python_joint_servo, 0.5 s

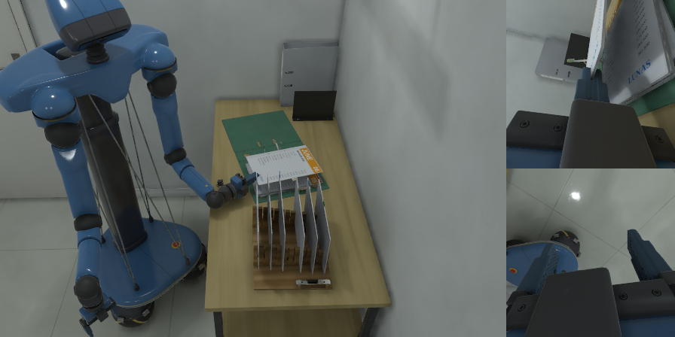R joints 31 14 90 0 -104 -31, 459 -443 713, 0 0 -100, 0 -100 0, 94. L joints -10 -2 94 -90 -93 1, 442 380 850, 11 99 0, 6 -1 -100, 2. Torso joints 576. Base. Camera 1364 -660 2155, -50 55 -67, 74 67 1
right.servo_j([0.540, 0.248, 1.563, 0.000, -1.811, -0.540])
right.gripper.move(0.094)
left.servo_j([-0.170, -0.036, 1.647, -1.569, -1.632, 0.016])
left.gripper.move(0.002)
torso.move(0.576)
base.move(0.000, 0.000, 0.000)

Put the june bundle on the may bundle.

left.servo_j([-0.168, -0.040, 1.637, -1.507, -1.626, 0.167])
left.gripper.move(0.000)
